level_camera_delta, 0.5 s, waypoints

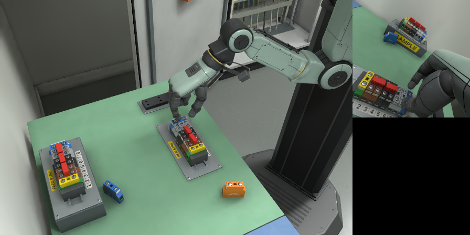R 26 693 687, -7 100 -4, -95 -8 -30, 10, tips 19 36 148, 21 77 150, 8 53 85, -13 49 77. Base. Camera 794, 0 72 70, 100 0 0

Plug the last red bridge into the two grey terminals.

R461542673502490500499t500500500i500499500m500500504r500499503 B500500500
